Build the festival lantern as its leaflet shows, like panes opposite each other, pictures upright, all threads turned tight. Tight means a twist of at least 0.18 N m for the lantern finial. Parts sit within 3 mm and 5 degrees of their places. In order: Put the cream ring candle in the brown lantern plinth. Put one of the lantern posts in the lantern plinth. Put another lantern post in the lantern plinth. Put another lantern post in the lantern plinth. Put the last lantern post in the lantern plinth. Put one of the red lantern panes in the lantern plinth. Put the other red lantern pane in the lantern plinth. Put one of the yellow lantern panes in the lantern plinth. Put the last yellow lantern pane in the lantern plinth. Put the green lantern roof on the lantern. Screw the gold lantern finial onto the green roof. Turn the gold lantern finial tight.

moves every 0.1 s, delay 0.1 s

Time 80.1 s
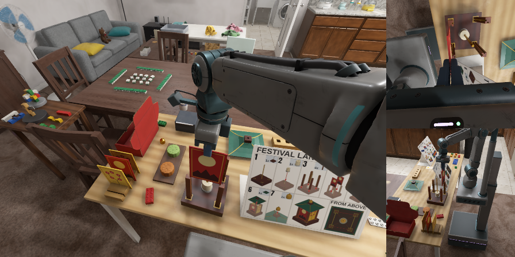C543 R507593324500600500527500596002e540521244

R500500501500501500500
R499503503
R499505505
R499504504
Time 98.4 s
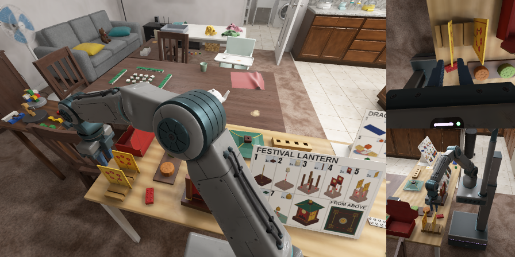C543 R421628343500600500521500598024e496547304

R492522502
R491530503
R494530502
R497525500
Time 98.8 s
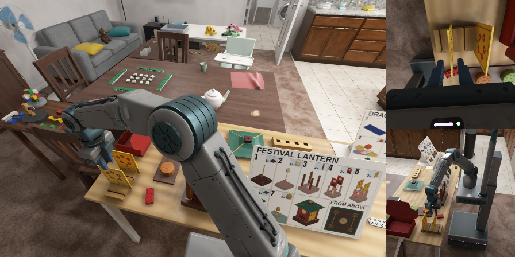C543 R418639344500600500521500598024e492552307

R499519500
R500510500
hold
hold
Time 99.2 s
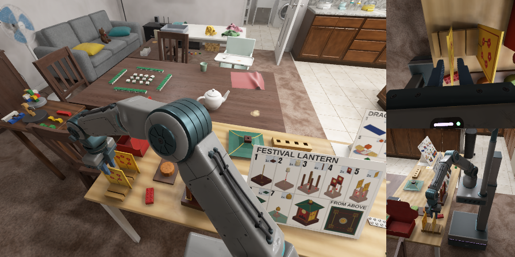C543 R417644344500600500521500598024e490554308

hold
R500499500500500500476
hold
hold
R500500499
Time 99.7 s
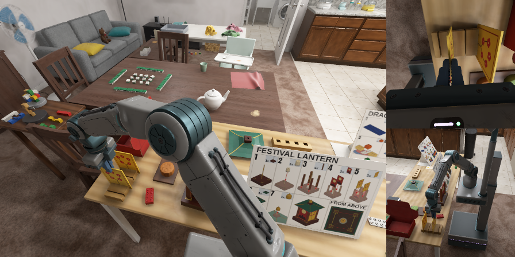C543 R417644345500600500521500598002e490554308

hold
hold
hold
R500488499
